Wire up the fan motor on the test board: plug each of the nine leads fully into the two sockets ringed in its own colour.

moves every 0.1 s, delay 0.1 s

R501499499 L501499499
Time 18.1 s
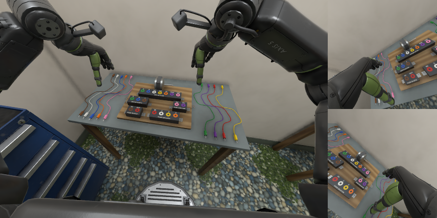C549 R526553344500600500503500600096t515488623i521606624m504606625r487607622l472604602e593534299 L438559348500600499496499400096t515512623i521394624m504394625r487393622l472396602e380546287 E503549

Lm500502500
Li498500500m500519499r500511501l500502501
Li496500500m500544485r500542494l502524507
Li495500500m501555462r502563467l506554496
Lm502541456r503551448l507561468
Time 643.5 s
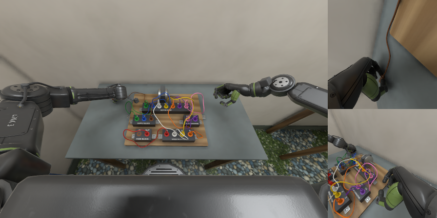C556 R561606335446581476458500591011t517528606i517566608m506544574r490541566l479539560e628551258 L412644367438578493503494400002t518466607i519443608m507456566r490460559l479460553e396563300 E500556

Lt504474481i505523482
Lm500499498r500499499l500499499
Ll500499499
Lr500499499
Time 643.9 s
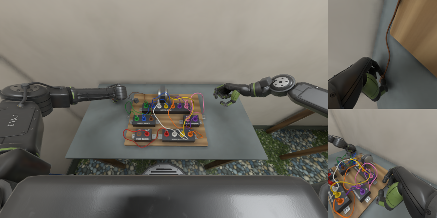C556 R561606335446581475458500591011t517528606i517566608m506544574r490541566l479539560e628551258 L412644367438578493503494400002t518466607i519443608m507456563r490458557l478459551e396563300 E500556

hold
L498500499
L499497499
L499491499500500499500
L500483499500500498500t502476483i505521484r499499499
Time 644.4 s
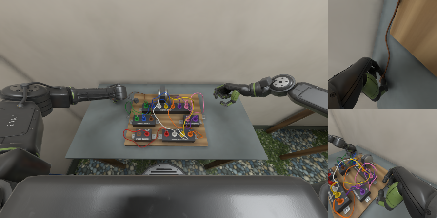C556 R561606335446581475458500591011t517528606i517566608m506544574r490541566l479539560e628551258 L412644367438578493503493400002t519466607i519443608m507455563r490458556l478458551e396563300 E500556

L501475498500500495500t501480487i504518488m500499499l500499499
L503466497500501492500t500484490i503514491m500499498r500499498
L505458496500502488500t500487492i502511493r500499499e480476487
L507453495500502484500m499500500
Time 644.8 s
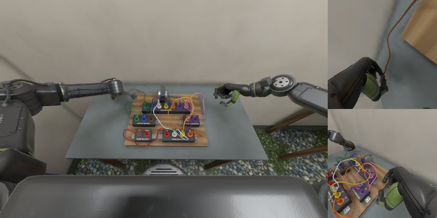C556 R561606335446581475458500591011t517528606i517566608m506544574r490541566l479539560e628551257 L413634366444582493502493400002t519466607i518443608m507454562r490457555l478458550e391558297 E500556

L509452494500502481500t501485491i503513492m500500501
L511454490500503479500t501483489i503515490r500500501l501501501
L515459484500504477500t501480487i504518488
L519466478499505475500t502478485i505520486m500501501
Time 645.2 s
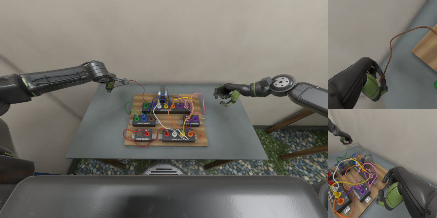C556 R561606335446581475458500591011t517528606i517566608m506544574r490541566l479539560e628551257 L419615364468595495497494400003t519466607i518443608m507454562r490457555l478458550e381549288 E500556

L523474472498506475500t503475482i505522483
L526482466498507474500t503474481i505523482e481498470
L529488461497507474500
L530492459496507473500
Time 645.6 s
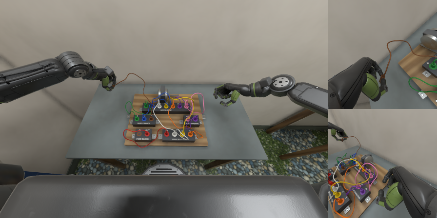C556 R561607335446581475458500591011t517528606i517566608m506544574r490541566l479539560e628551258 L430604353504600495486496401002t518466607i518443608m507455563r490457556l478458551e372547275 E500556

L530497459495508474500
L530500458494508474500
L530504458493509475500
L529509458493509477500
